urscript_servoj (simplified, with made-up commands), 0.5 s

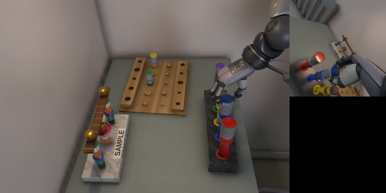R joints 142 37 58 134 -97 -58 81, 398 -13 211, 2 -5 -100, 96 28 0, 25, tips 13 20 104, 20 58 105, 5 58 105, -8 36 47. Torso joints 732. Base. Camera 475 486 687, 21 -70 -68, -98 -19 -10
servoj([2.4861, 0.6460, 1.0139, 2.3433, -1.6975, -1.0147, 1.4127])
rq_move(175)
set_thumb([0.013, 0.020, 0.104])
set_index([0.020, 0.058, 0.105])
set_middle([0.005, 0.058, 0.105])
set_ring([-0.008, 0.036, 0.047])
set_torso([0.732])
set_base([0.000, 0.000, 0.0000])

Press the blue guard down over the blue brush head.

servoj([2.4314, 0.6207, 0.9582, 2.3764, -1.8312, -0.9834, 1.5157])
rq_move(221)
set_thumb([0.015, 0.042, 0.097])
set_index([0.019, 0.048, 0.102])
set_middle([0.004, 0.047, 0.101])
set_base([0.000, 0.000, 0.0001])
